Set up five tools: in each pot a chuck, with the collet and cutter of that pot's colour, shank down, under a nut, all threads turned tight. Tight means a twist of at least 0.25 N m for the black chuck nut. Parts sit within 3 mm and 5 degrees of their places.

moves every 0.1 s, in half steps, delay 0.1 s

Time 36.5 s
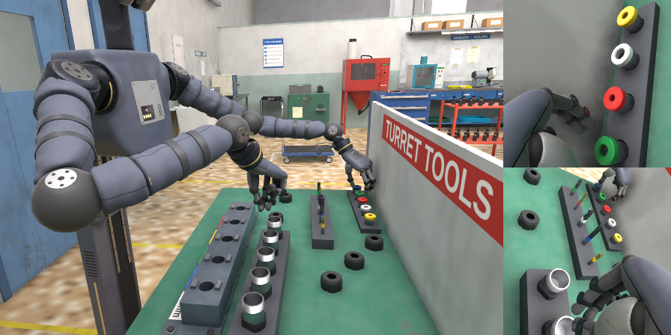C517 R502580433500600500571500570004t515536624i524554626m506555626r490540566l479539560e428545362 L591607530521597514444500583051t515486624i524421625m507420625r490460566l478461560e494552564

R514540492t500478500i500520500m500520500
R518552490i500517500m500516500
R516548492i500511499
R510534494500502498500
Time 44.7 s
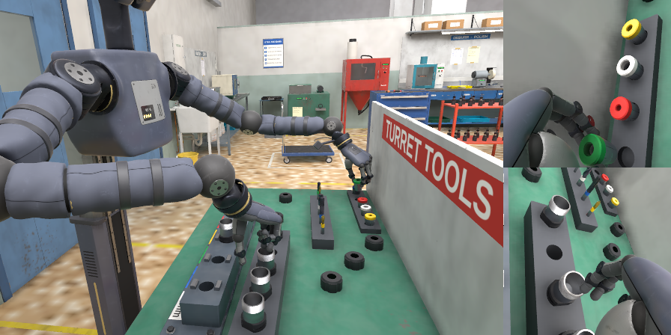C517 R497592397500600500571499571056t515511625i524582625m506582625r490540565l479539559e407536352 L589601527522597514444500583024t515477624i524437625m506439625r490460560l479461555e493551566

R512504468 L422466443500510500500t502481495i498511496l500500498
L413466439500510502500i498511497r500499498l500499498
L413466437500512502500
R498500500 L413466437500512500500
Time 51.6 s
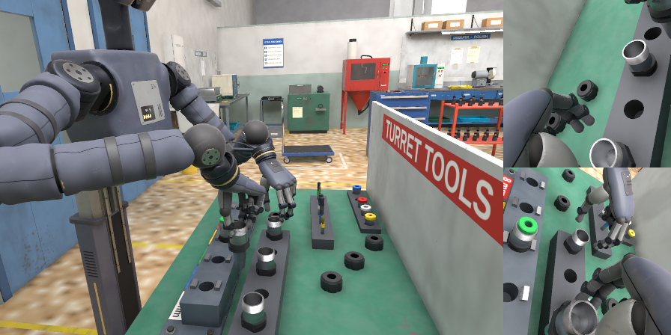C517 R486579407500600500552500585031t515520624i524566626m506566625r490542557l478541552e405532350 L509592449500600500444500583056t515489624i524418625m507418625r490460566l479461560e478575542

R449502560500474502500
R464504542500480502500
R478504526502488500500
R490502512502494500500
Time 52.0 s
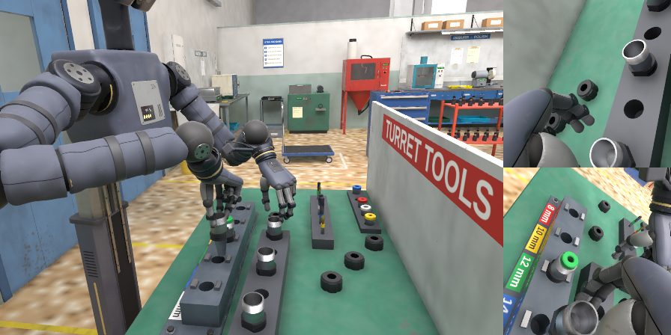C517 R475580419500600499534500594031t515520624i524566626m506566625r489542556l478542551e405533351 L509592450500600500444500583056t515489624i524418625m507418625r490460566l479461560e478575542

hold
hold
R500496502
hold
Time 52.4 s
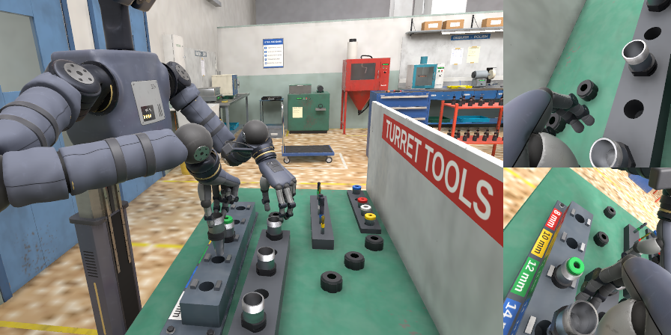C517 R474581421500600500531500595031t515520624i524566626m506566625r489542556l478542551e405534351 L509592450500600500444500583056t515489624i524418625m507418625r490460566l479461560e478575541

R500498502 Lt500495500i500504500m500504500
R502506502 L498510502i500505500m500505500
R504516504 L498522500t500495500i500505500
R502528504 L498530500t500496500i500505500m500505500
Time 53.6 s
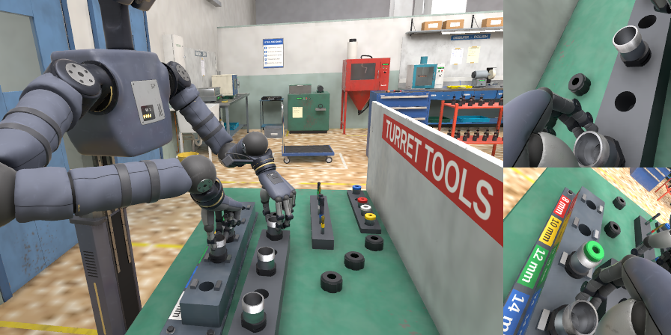C517 R474596421500600500531500595031t515520624i524566626m506565625r489542556l478542551e405539353 L509600449500600500444500583038t515484624i524431626m507431625r490460566l479461560e475577543

R502508502 Lt501491499i499504499m500502499r500500499l500500499
Lt501483498i499508498m500506498r500500497l500500497
L502498500i499508498
R502506500i498488496m500492497 L502488500t501483497i499510498m500508498r500500497l501500497
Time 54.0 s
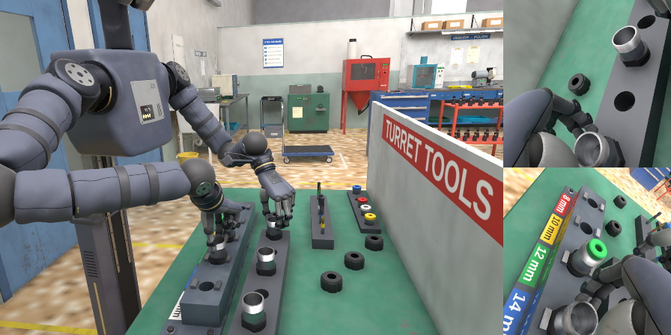C517 R474597422500600500531500595031t516518624i524565625m506564624r489542556l478542551e405539353 L509600450500600500444500583034t515481624i523432625m506432625r490460565l479460559e474577543

L502472500i499510497m499508497r500500497l501499498
L502444500t502479495i499513496m499511496r500500497l501499498
L502422500t502477494i498514496m499512496r500500497l500500498
L500414502t502474493i498515496m500512496r500500497l500500498
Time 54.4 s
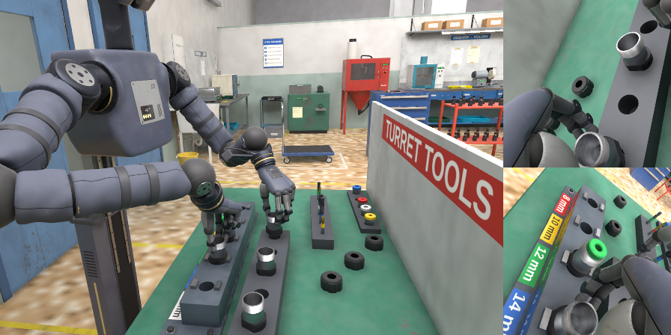C517 R474597422500600500531500595031t516518624i524565625m507564624r489542556l478542551e405539353 L509595450500600500444500583032t515480624i524433625m506433625r490460561l479460555e476576542

L496422508500504500500t502473493l500500498
L488448526500512500500r500499497l500499498
L478476546502518500500l500499498
L465494568502526502500
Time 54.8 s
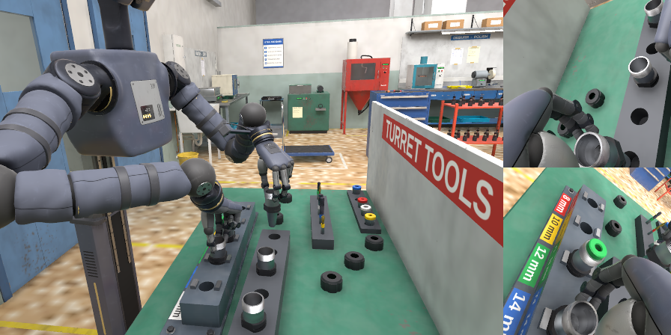C517 R474597421500600500531499595031t516518624i524565625m507564624r489542556l478542551e405539353 L508580452501600500447501585032t514480624i524433626m506433625r490460558l479459553e482572541

L457496582500534502500r499499499l500499499
L455498588500538500500
L453498588500538500500
L453500588500538502500t504473492r500498499
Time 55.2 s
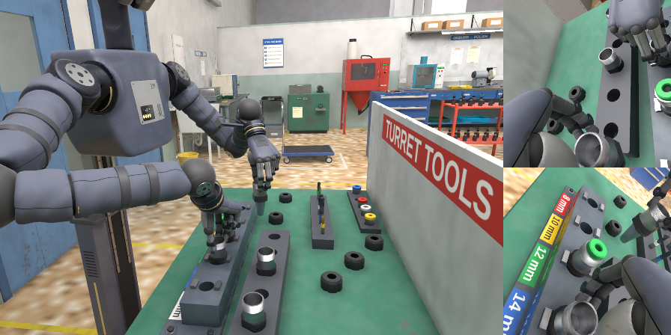C517 R474597421500600500531500595031t516518624i524565625m507564624r489542556l478542551e405539353 L499579468501600500468500595032t514480625i524434626m506433625r490459557l478458551e478571559

L453500588500538502500
L457500582500534502500
L463502570500530502500
L474506550502522502500
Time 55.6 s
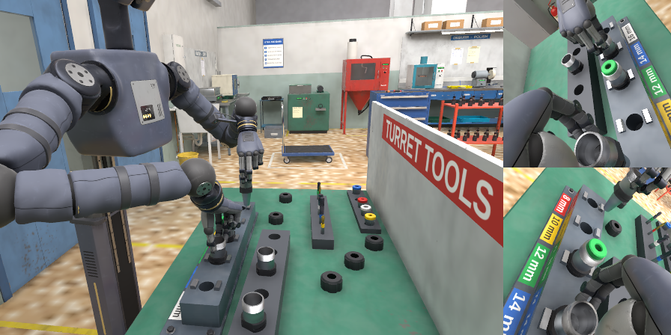C517 R474597422500600500531500595031t516518624i524565625m507564624r489542556l478542551e405539353 L488579487501600500494500600032t515480624i524433626m506433625r490457556l478458551e471565580

L486506530502514500500
L496502514
L500500504
L500498500500500502500
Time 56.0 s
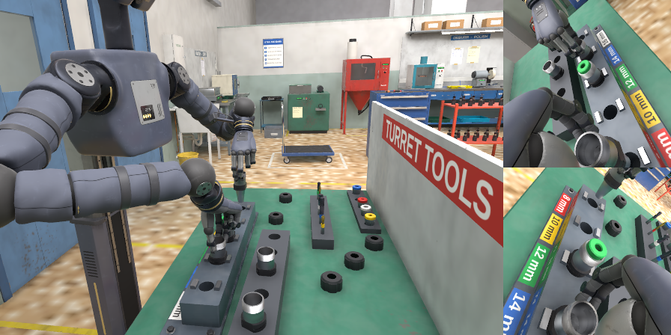C517 R474597421500600500531500595031t516518624i524565625m507564624r489542556l478542551e405539353 L484581494501600500506500600032t515480624i524433626m506433625r490457556l478458551e467561589

Rt500527493
L502498500
hold
hold
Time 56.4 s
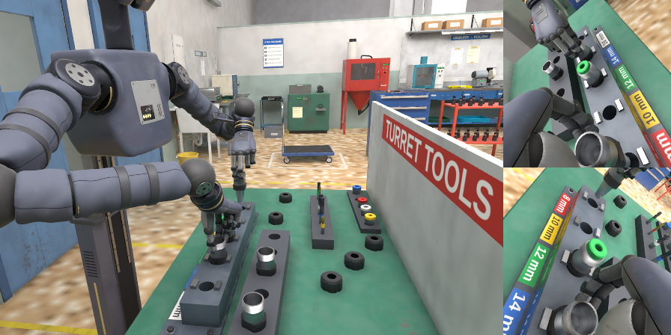C517 R474597422500600500531500595031t516518624i524565625m507564624r489542556l478542551e405539353 L484581494500600500506500600032t515480624i524433626m506433625r490457556l478458551e467561589

L502498500
L504500500
hold
hold
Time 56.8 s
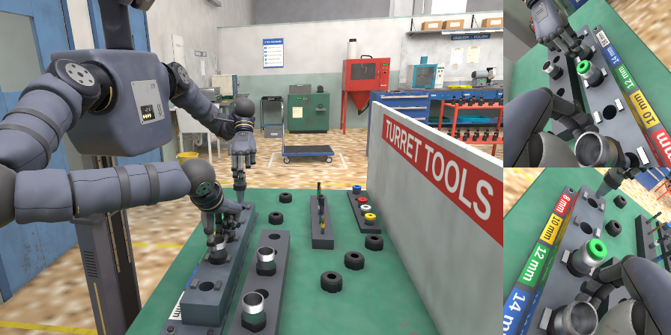C517 R474597422500600500531500595031t516518624i524565625m507564624r489542556l478542551e405539353 L485581494500600500506500600032t515480624i524433626m506433625r490457556l478458551e467561589

hold
Rt499514497i499494498m500496499 L498506500500498500500
Rt500499500i500499500m500499500 L498516500500496500500
Rt500499500i500502500m500502500 L498530500
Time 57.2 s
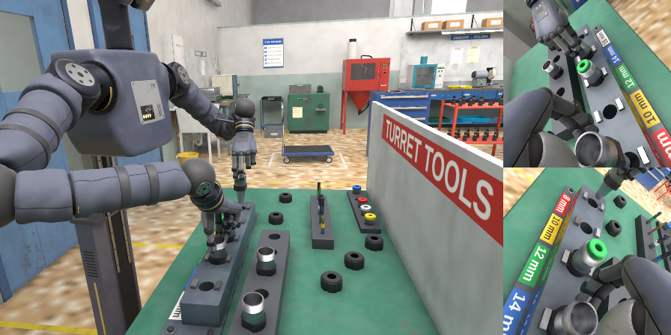C517 R474597422500600500531500595032t516518624i524565625m507564625r489542556l478542551e405539353 L485582494500600500505500600032t515480624i524433626m506433625r490457556l478458551e467562589

R502502500t500498500i500503500m500503500 L500538500
R500498500t500498500i500504500m500504500 L500542500
R498490500t500494500i500510500m500511500r500499502l500499501 L500542500
R498474500t499491499i500514500m500515500r500499504l501497503 L500534500
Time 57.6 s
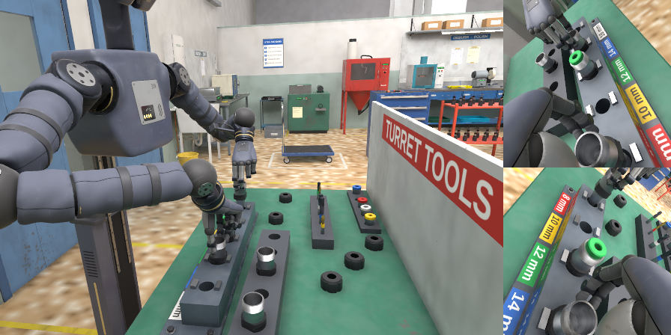C517 R475598422500600500531500595038t516514624i524568625m507567625r489542556l478542551e406540353 L484590494500600500504500600032t515480624i524433626m506433625r490457556l478458551e463563590

R498460500t499495500i499511500l501498505 L498526500
R500458500500504500500t499501500r500499506 L500516500
R500468498500510500500 L498512500
R502482500500520500500i500501500r500499505l500500502 L498510500t502474493i497516495
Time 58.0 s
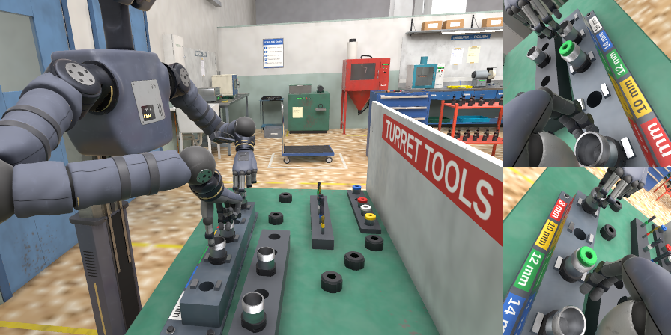C517 R475591422500600500532500595058t515508624i524581625m507582625r490541561l478539555e405537352 L484597494500600500504500600032t516479624i524433626m506433625r490457556l478458551e460564590

R504494500500526500500m500500501r500500502 L500506500
R504500500500532500500r500500502l500500502 L500502502
R506502498500536500500
R506502500500538500500l501500502
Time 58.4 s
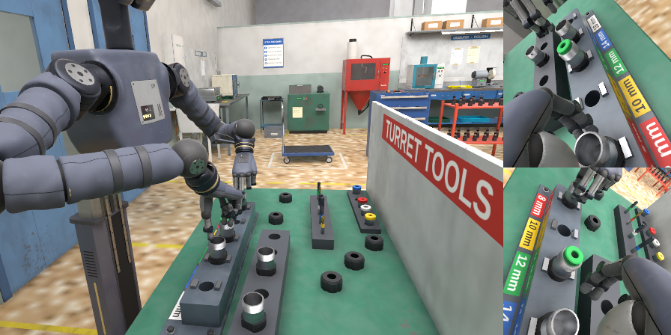C517 R475588421500600500549500587056t515511624i524582625m507582625r490540565l478539557e403535351 L484598494500600500504500600032t515480624i523433626m506433625r490457556l478458551e459565590

R506502500500538500500
R504500500500538500500
R504500498500538500500
R506500500500538500500
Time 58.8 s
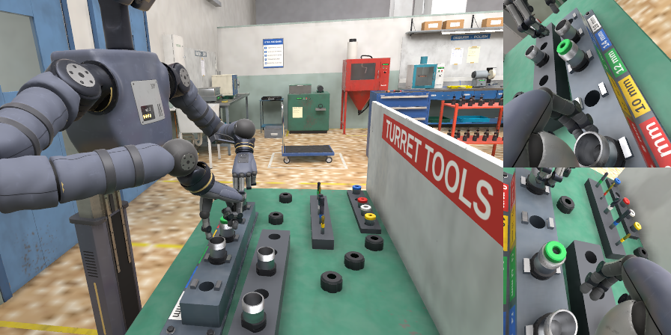C517 R476589421500600500572500570056t515511624i524582625m507582626r490540566l479539559e400535351 L484598494500600500504500600032t515480624i523433626m506433625r490457556l478458551e459565590

R506502500500538500500
R506502500500538500500
R506502500500538500500
R506500500500538500500
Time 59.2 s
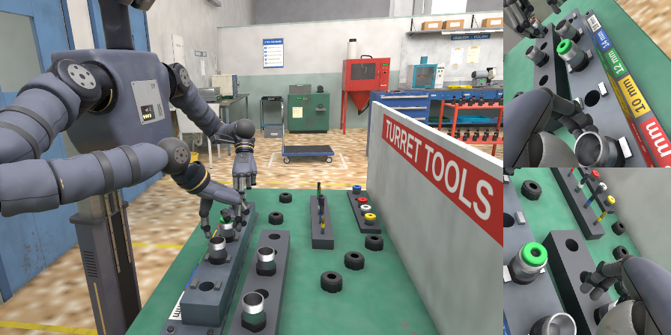C517 R478589421500600500588500547056t515511624i524582625m507582626r490540566l479539559e400538352 L484598494500600500504500600032t515480624i523433626m506433625r490457556l478458551e459565590

R506500500498536500500
R504502500498536500500
R504502502500538500500e516528514
R506502500500538500500
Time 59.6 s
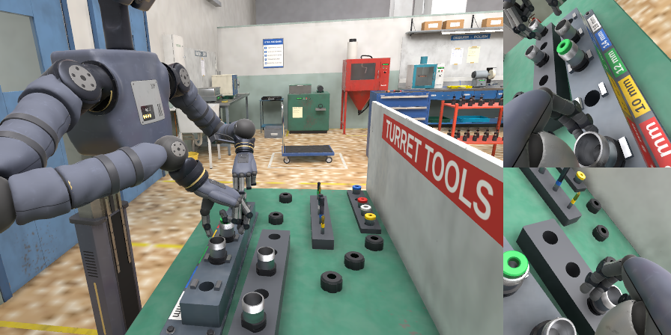C517 R479589421500600500598500521056t515511624i524582625m507582626r490540566l479539559e401544355 L484598494500600500504500600032t515480624i523433626m506433625r490457556l478458551e459565590

R510500498500538500500 Lt501474493
R520500494500536500500
R536502486500534502500
R558506474500534502500
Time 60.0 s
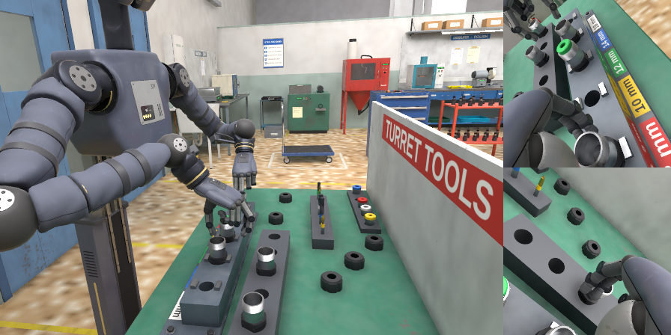C517 R481590420500600500600500493056t515511624i524582625m507582626r490540566l479539559e406551359 L484598494500600500504500600032t515480624i523433626m506433625r490457556l478458551e459565590

R574508467498536500500
R574508467498534500500
R564510471500530500500
R546508480500522498500
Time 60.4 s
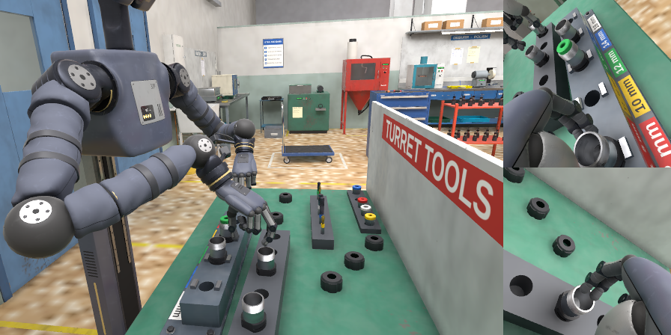C517 R495591414499600500595501468056t515511624i524582625m507582626r490540566l479539559e416557364 L484598494500600500504500600032t515480624i523433626m506433625r490457556l478458551e459565590

R528504488498512498500
R512500494498506500500
hold
hold
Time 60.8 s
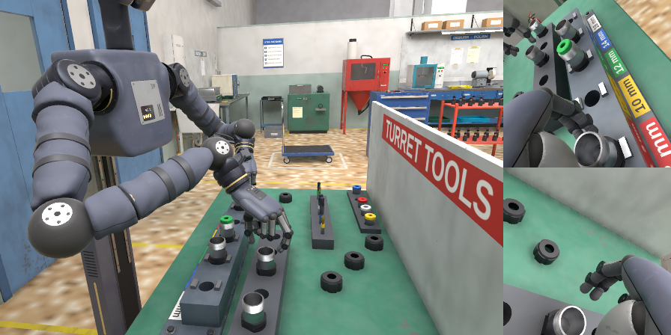C517 R502592410500600500590500457056t515511624i524582625m507582626r490540566l479539559e420559367 L484598494500600500504500600032t515480624i523433626m506433625r490457556l478458551e459565590

R500500502
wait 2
R500510500t500505500i500495500m500495500e498496496 L500504500t500487497i499508498m500506498
R500522500 L500502500t499500500i500501500m500501500
R500530500t500505500i500495500m500494500 Lt500501500i500498500m500498500
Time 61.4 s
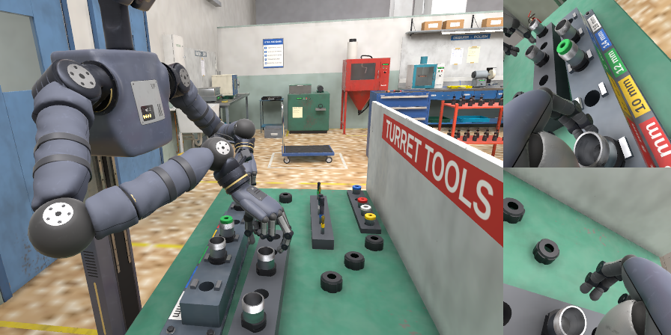C517 R502593410500600500590500457054t515512624i524581625m507581626r490540566l479539559e420559367 L484598494500600500504500600032t515480624i523433626m506433625r490457556l478458551e459565590

R500532502t500504500i500495500m500494500 L502500502t500502500i500497500m500497500
R500524500t500504500i500495500m500494500 L500496502t500503500i500496500m500496500
R500516500t500504500i500495500m500494500 L500490500t500506500i500491500m500492500r500501502l500501501
R500508500t500504500i500495500m500494500 L500474500t500502500i500493499r500503503l501502505
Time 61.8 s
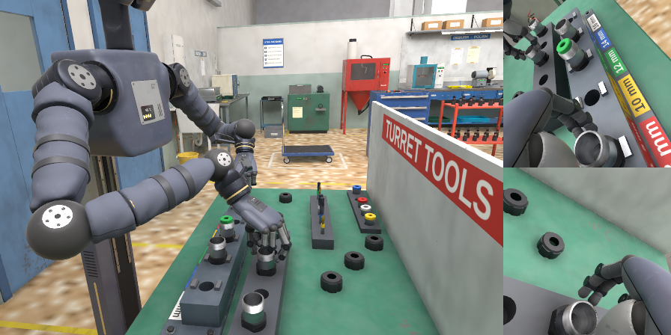C517 R502599410500600500590500457041t515517624i524574625m507573626r490540566l479539559e419560368 L484598494500600500504500600038t515483624i524429626m506430625r490457556l478458551e459565590

Rt500499500i500496500m500494500 L502458500t500499500i500496499r500502506l500501503
Ri500496500m500494500 L514456506500498500500m500499500r500501504l501502504
Ri500496500m500499499 L530466514500494500500l501502503
Ri500496500 L554484526500490500500t500499500r500500502l501502503
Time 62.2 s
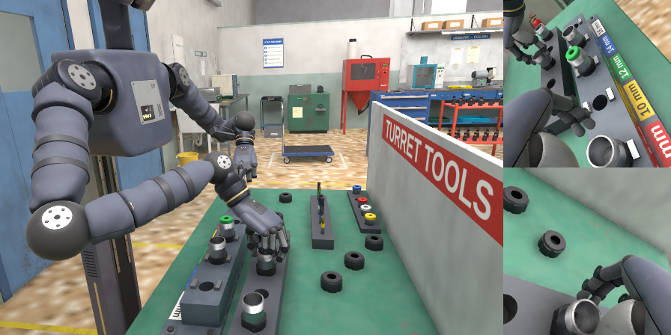C517 R502600410500600500590500457036t515517624i524569625m507568626r490540566l479539559e418561368 L486591495500600500503500600046t515484624i524423625m506423625r490460561l478460555e463563591

Rt500502500i500501500m499498499 L576500535500488498500r500500502l500500502
Rt501512498i499496499m499493498r500500499l500500499 L588508543500484488500r500500502
R498498502t501519497i499492498m499489497r500500497l500500497 L594510547502484478500r500500502l500500501
R498488500t501519496m500489496l501500497 L594512547504484474500r500500502l500500502
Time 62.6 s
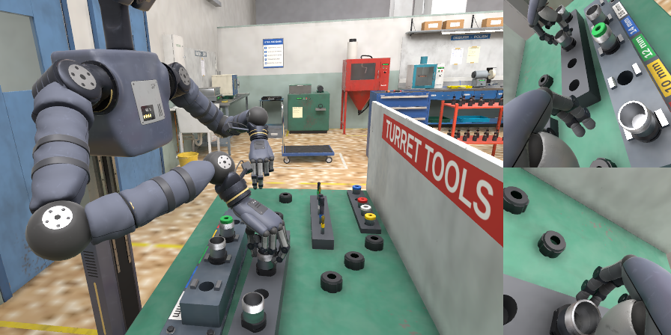C517 R502600410500600500590500457034t515518624i524568625m506567625r490540566l479539559e418561368 L501589502504600500494500600045t515483624i524423625m506423625r490460563l479461558e464558594

R500474500t501519496i499491498m500489496r500500497 L594510547504482472500r500500502
R502446500t501521495i498490497m500487495r500500497l501501498 L596510547502482476500e496498504
R500424500t502524494i498489497m499486495l501501498 L596510547502484482500
R500412502500498500500t502526493i498488496m499485494r500500497l500500498 L596510547502484490500
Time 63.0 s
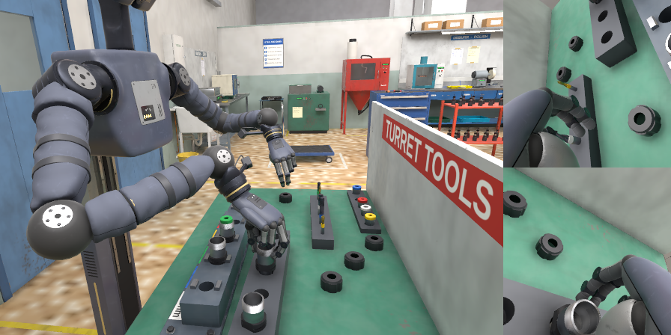C517 R502595410500600500590500457032t515519624i524567625m506566626r490540562l479539556e420559368 L522592512521598504482500598045t515483624i524423625m506423625r490460566l478461560e463556597

R498420504500496500500r500500497l500500498 L598510547502482496500
R496444514500490500500l500500498 L598512545500482500500
R492470522500484500500r500501497l500501498e508486494 L598512545500484500500
R488484534500474500500e504488494 L596518545500484498500
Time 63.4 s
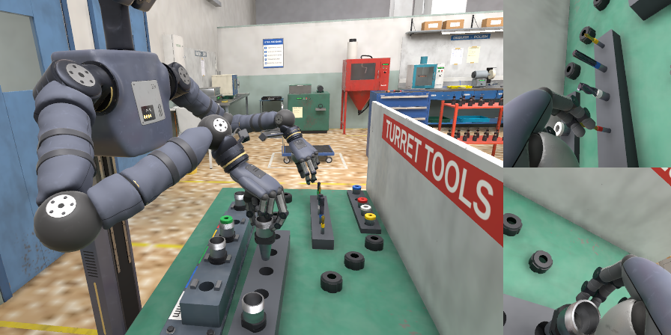C517 R502580411500600500592500460031t515520624i523566625m506566626r490540559l479540553e424555366 L544594522524597508469500595045t515483624i524423625m506423625r490460566l478461560e468556593

R482488542500468500500 L596524547500484498500
R480488546500464500500 L594526547500484498500
R482488548500462500500t501526493r500501499l500501499 L596526545502482498500
R484490548502464500500 L596526545502482500500
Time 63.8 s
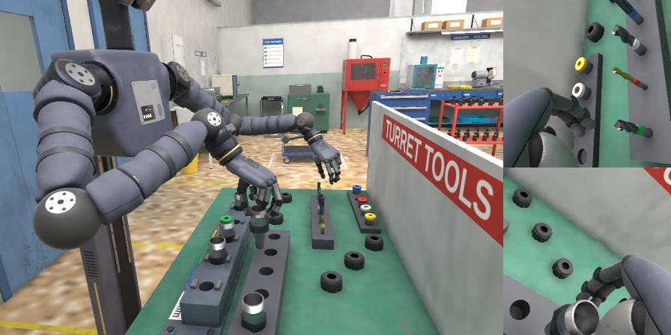C517 R499577420500600500598500481031t515520624i523566625m506566626r490541557l478541552e424554365 L565599532523597510458500591045t515483624i524423625m506423625r490460566l478461560e476557586

R482490548502464500500 L596526543500484500500
R482490548500462500500r500501499 L588524541500486498500
R482488548500462500500 L576522535502486498500
R482488548500464500500 L554514526502490498500
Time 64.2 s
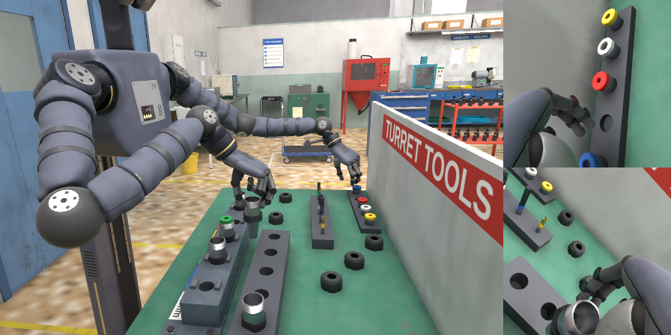C517 R495576430500600500600500509031t515520624i523566625m506566626r490542556l478542551e426554366 L585605542521597513448500585045t515483624i524423625m506423625r490460566l478461560e488554573

R480490548500464500500 L534508516502494498500
R480488548502464500500
R482488548502464500500 L504500502
R482490548500462500500
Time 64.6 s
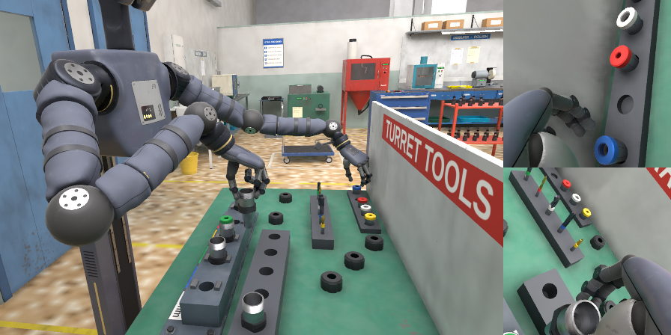C517 R492574440500600500593500536031t515520624i523566625m506566626r490543556l478542551e429553367 L594607546521597515443500582045t515483624i524423625m506423625r490460566l478461560e494550565

R482492548500462500500
R482500548500464500500
R482508548500464502500
R482512548500464502500
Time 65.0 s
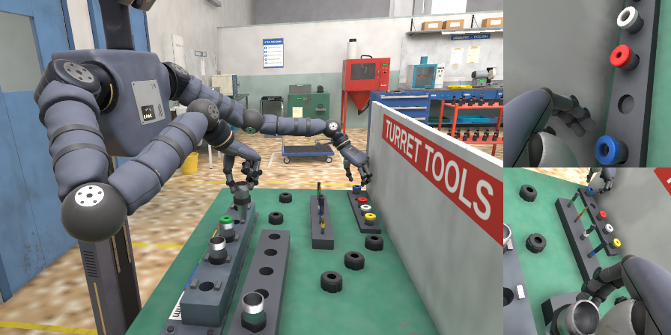C517 R488574451500600500580500560031t515520624i523566625m506566626r490543556l478542551e433554370 L594607546521597515443500582045t515483624i524423625m506423625r490460566l478461560e494550565

R482514548502464500500t500526493
R480516548502464500500
R482516548500464500500
R484512542500466500500
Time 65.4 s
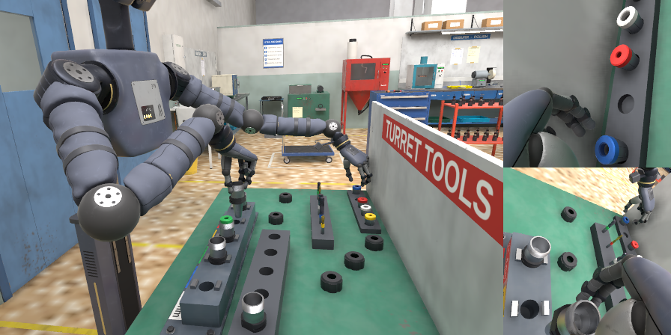C517 R484578461500600500561500580031t514520624i523566625m506566626r490543556l478542551e437556374 L594607546521597515443500582045t515483624i524423625m506423625r490460566l478461560e494550565

R486510536500472500500
R490508526500480500500
R492504516502488500500
R496500508502494500500
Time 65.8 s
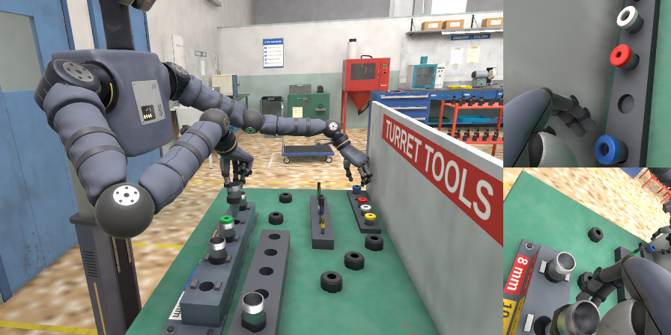C517 R482581469500600499543501590031t514520624i523566625m506566626r490543556l478542551e442557378 L594607546521597515443500582045t515483624i524423625m506423625r490460566l478461560e494550565

hold
hold
hold
hold
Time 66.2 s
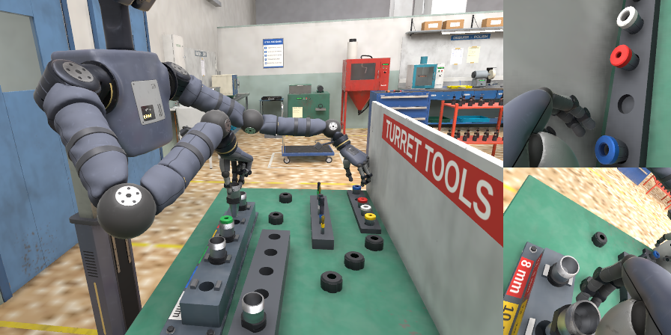C517 R481581470500600500540500592031t514520624i523566625m506566626r490543556l478542551e442557379 L594607546521597515443500582045t515483624i524423625m506423625r490460566l478461560e494550565

L498498500
L498496500
hold
L498498500
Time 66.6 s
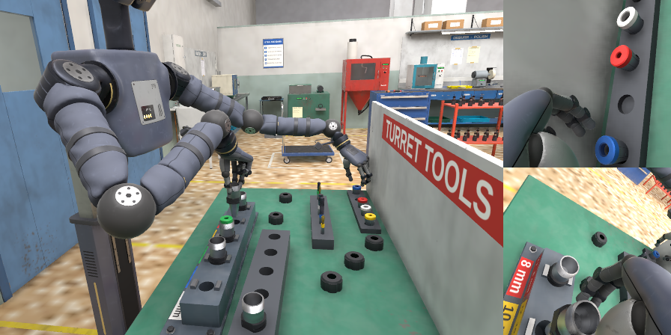C517 R481581470500600500540500592031t514520624i523566625m506566626r490543556l478542551e442557379 L594607546521597515443500582045t515483624i524423625m506423625r490460566l478461560e494550566

hold
hold
R496504502 L500510500
R494516504 L502520498
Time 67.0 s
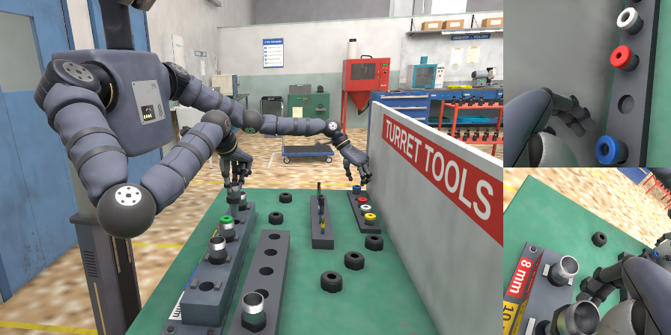C517 R481581470500600500540500592031t514520624i523566625m506566626r490543556l478542551e442557379 L594607546521597515443500582045t515483624i524423625m506423625r490460566l478461560e494550566

R496530502 L502526496
R500538500 L502528498
R500540500500498500500 L500524498
R498540500 L498514500
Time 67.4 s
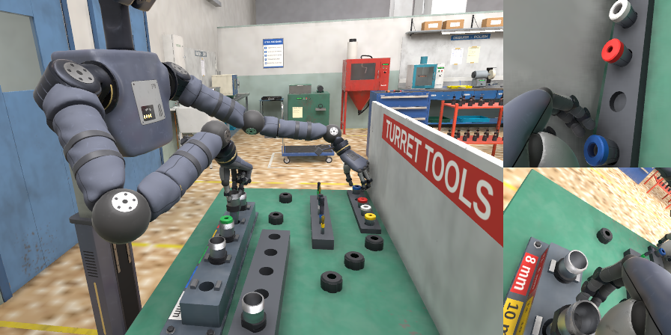C517 R481589471500600500540500592031t514520624i523566625m506566626r490543556l478542551e439560379 L594613545521597515444500583045t515483624i524423625m506423625r490460566l478461560e495550562

R498532500 L498506502
R498524500
R500516500
R500512500
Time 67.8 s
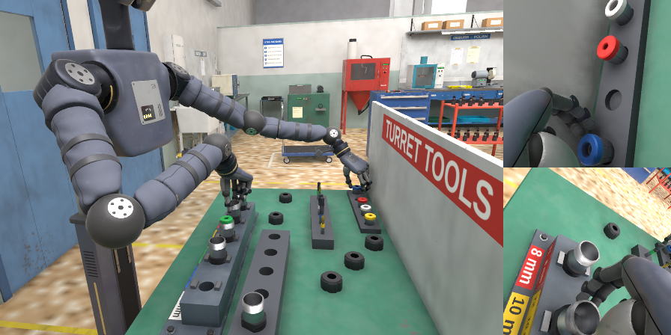C517 R480596471500600500539500592031t514520624i523566625m506566626r490543556l478542551e436562379 L594614545521597515443500583045t515483624i524423625m506423625r490460566l478461560e496551561

R500510500e500498498
R498508500
hold
hold
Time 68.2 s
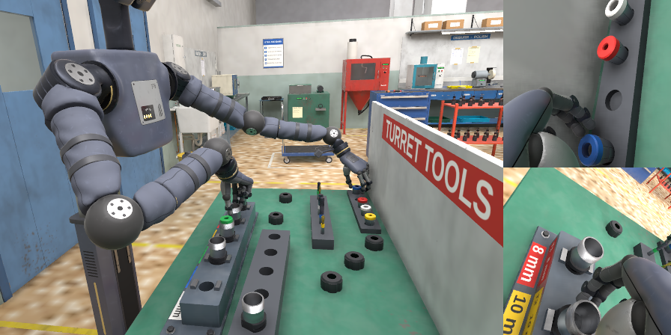C517 R481598471500600500539500592031t514520624i523566625m506566626r490543556l478542551e435563379 L594614545521597515443500583045t515483624i524423625m506423625r490460566l478461560e496551561

R500500500t501513498i499495499m500492497 L500500500500498500500t500495500i500504500m500505500
Rt501500500i500499500m500499500 L500500500500496500500
R498498500t500499500i500502500m500501500 Lt500495500i500504500m500505500
Rt500498500i500503500m500503500 Lt500496500i500504500m500505500
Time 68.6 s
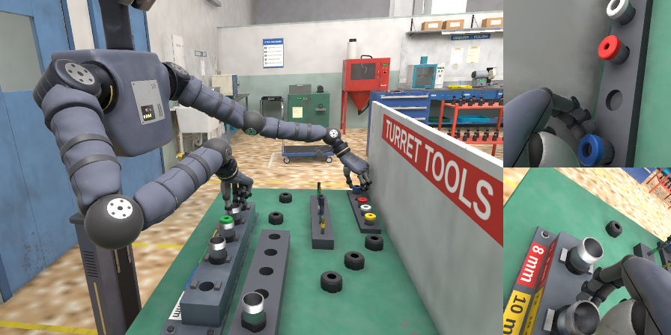C517 R481598471500600500539500592034t514518625i523567625m506567626r490543556l478542551e435563379 L594614545521597515442500582038t515479624i523426625m506428625r490460566l478461560e495551562

R500496500t500497500i500504500m500504500 Lt500496500i500504500m500505500
R500490500t500494499i500508500m500511499r500499502l500499501 Lt500496500i500504500m500505500
R500474498t501492499i500512500m500514499r500497503l501497503 Lt500501500i500504500m500505500
R500460494t501496500i500510500r500498506l501498505 Lt500501500i500504500m500505500
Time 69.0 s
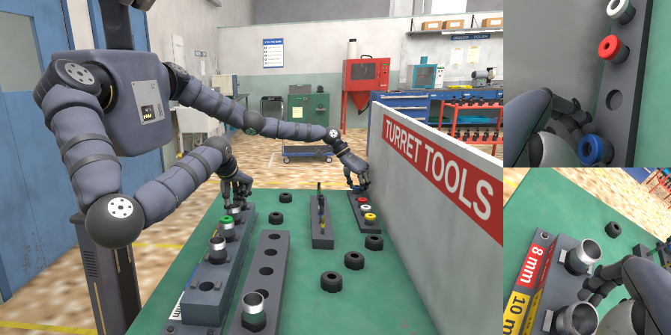C517 R480596471500600500539500592046t514513624i523574625m506575625r490542557l478541551e436562379 L594614545521597515442500581029t515476625i523431625m506433626r490460566l478461560e495551562

R502458478500496500500m501505500r500499504 Li500504501m500501500
R506466458500490500500r500500503l500500502 Li500504500
R509478430500482500500t500501500i500501500r500500502l500501503
R513488408500478500500r500500502 L500496500t501491498i500503498m500505498r500500499l501500499
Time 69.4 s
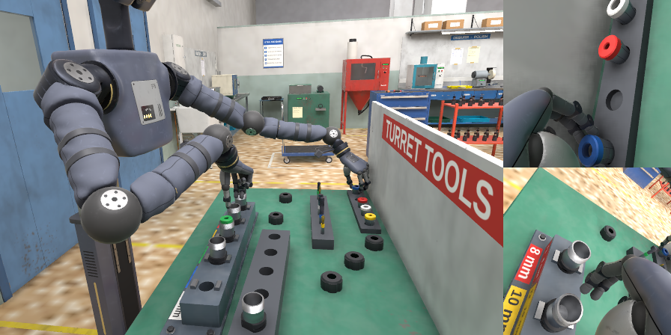C517 R481588464500600500535500594056t515511624i524582625m506583625r490540562l479539556e437558375 L594614545521597515442500582029t515478625i524435626m506435626r490460566l478461560e495551562

R515498394500476500500r500500502l500500503 L500488500t501484496i499505498m500508497r500500497l501500497
R515502392500474500500r500500502 L500472498t501489498i499504499m500506498
R515504390500472500500r500500502 L498450498t500488498i499505499m500506498r500500497l501500497
R515504392500472500500 L496434496t500487497i499507498r500500497l501500497
